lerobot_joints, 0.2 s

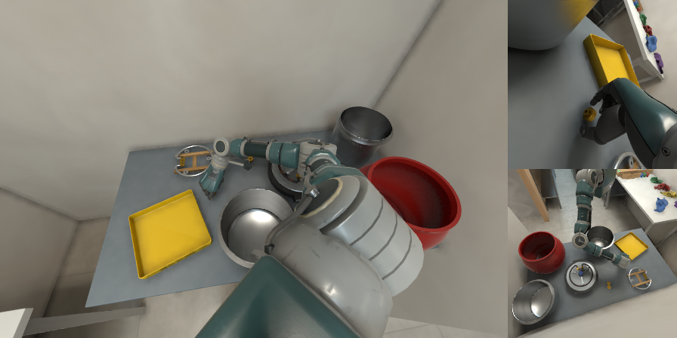R joints 26 47 -44 78 95 -68 -107, 466 -214 22, 19 8 -98, -31 95 2, 26, tips 15 18 124, 15 75 125, 6 43 74, -10 40 66, -22 39 59. Torso joints 774. Base. Head -48 56. Camera 100 -58 733, 37 -41 -83, -74 -67 0
{"j1.pos": 26.0, "j2.pos": 47.0, "j3.pos": -44.1, "j4.pos": 77.9, "j5.pos": 95.1, "j6.pos": -67.8, "j7.pos": -106.8, "grip.pos": 27, "thumb_x.pos": 15.5, "thumb_y.pos": 18.3, "thumb_z.pos": 124.0, "index_x.pos": 15.3, "index_y.pos": 74.8, "index_z.pos": 125.1, "middle_x.pos": 6.4, "middle_y.pos": 43.2, "middle_z.pos": 74.2, "ring_x.pos": -10.1, "ring_y.pos": 39.9, "ring_z.pos": 66.0, "little_x.pos": -21.7, "little_y.pos": 39.1, "little_z.pos": 59.5, "t1.pos": 773.8, "forward.pos": 0.0, "left.pos": 0.0, "turn_left.pos": 0.0, "pan.pos": -48.0, "tilt.pos": 55.9}

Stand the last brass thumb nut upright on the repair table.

{"j1.pos": 35.9, "j2.pos": 40.2, "j3.pos": -49.9, "j4.pos": 65.8, "j5.pos": 92.8, "j6.pos": -81.7, "j7.pos": -98.1, "grip.pos": 27, "thumb_x.pos": 15.5, "thumb_y.pos": 18.1, "thumb_z.pos": 124.0, "index_x.pos": 15.3, "index_y.pos": 74.8, "index_z.pos": 125.1, "middle_x.pos": 6.4, "middle_y.pos": 43.2, "middle_z.pos": 74.3, "ring_x.pos": -10.1, "ring_y.pos": 40.2, "ring_z.pos": 65.7, "little_x.pos": -21.5, "little_y.pos": 38.8, "little_z.pos": 58.6, "t1.pos": 773.8, "forward.pos": -0.1, "left.pos": 0.3, "turn_left.pos": 0.0, "pan.pos": -48.0, "tilt.pos": 55.9}
